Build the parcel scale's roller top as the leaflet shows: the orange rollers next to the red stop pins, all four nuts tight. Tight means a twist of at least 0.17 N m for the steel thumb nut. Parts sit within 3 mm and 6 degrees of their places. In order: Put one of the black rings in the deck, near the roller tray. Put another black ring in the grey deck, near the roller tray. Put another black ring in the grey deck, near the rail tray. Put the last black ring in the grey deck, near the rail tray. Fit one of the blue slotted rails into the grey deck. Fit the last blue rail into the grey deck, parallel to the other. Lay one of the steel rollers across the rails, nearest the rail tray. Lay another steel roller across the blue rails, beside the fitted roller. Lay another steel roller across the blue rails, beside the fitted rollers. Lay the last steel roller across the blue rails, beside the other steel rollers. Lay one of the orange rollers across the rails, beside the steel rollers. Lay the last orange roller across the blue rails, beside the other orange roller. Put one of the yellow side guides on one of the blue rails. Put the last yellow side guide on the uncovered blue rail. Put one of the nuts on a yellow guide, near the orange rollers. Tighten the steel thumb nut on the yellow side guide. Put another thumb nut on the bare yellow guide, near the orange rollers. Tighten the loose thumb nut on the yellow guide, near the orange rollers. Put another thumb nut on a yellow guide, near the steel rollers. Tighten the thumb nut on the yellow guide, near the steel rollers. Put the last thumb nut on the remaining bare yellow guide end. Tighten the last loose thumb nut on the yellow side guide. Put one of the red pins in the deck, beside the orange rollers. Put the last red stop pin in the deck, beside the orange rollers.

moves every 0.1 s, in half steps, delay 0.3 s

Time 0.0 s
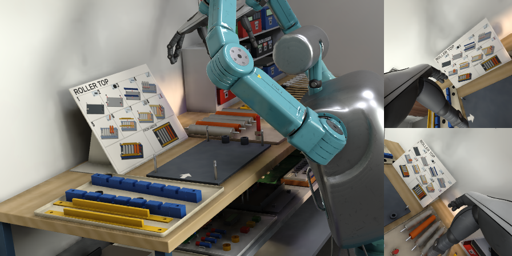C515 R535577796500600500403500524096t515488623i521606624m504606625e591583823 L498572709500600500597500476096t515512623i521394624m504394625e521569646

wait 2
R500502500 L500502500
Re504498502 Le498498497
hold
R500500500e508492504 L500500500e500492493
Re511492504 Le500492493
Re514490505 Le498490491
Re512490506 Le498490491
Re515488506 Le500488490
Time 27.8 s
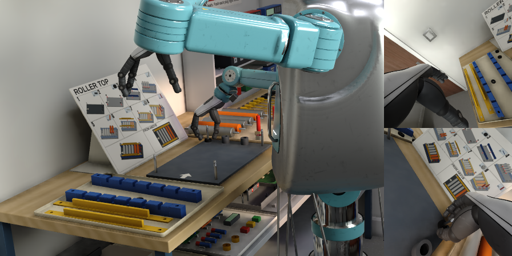C515 R503646771500600500401500515031t515524625i521569626m504569626e586597730 L475572608500600500599500485096t515512623i521394624m504394625e489528531

R476438438e500502500
R465464408e492516486
R457488387
R455498381
R453500380
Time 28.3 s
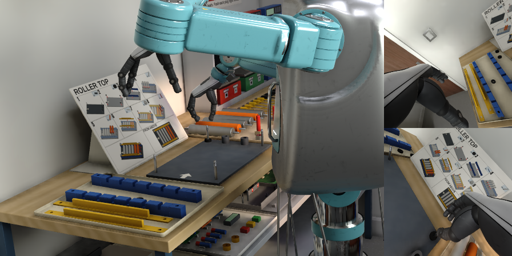C515 R501629764500600500401500515030t515524625i521569626m504569626e588595732 L475572608500600500599500485096t515512623i521394624m504394625e489528531

R453500380
R453500380
R455500378
R455500381e439536453
R455500381
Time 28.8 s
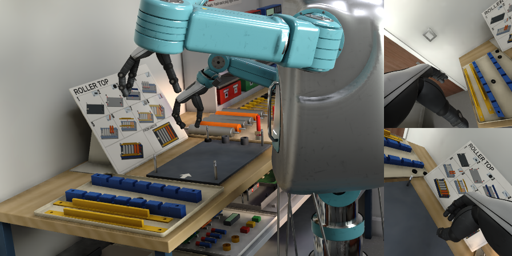C515 R488628730500600500401500515030t515524625i521569626m504569626e579603725 L475572608500600500599500485096t515512623i521394624m504394625e489528531

R453500380
R455500381
R455500381
R455500381
R455500378
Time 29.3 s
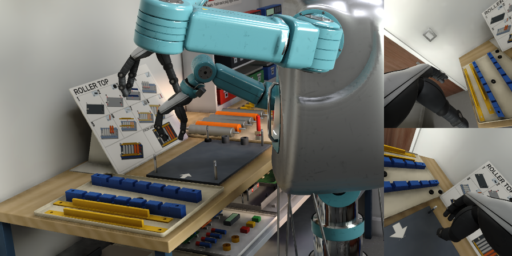C515 R476628699500600500401500515030t515524625i521569626m504569626e561611711 L475572608500600500599500485096t515512623i521394624m504394625e489528531

R456500380
R456502383e436488446
R458504389e432472474
R463514405e440468488
R472530423e454474492
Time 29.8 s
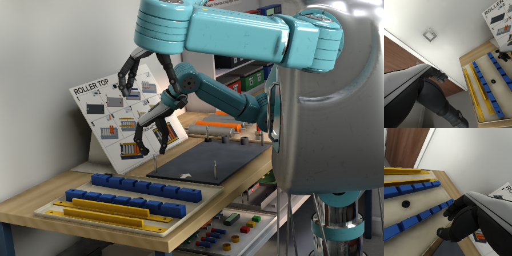C515 R465628670500600500401500515030t515524625i521569626m504569626e547613695 L475572608500600500599500485096t515512623i521394624m504394625e489528531

R481542449e476486495
R490546477e498498497
R497536492e507504500
R502520499
hold
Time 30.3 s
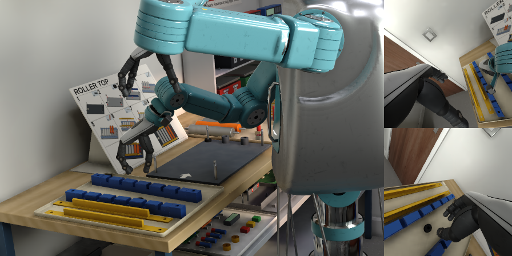C515 R457633648500600501401500515030t515524625i521569626m504569626e534606690 L475572608500600500599500485096t515512623i521394624m504394625e489528531

hold
hold
R498522501
R497546502
R498556501
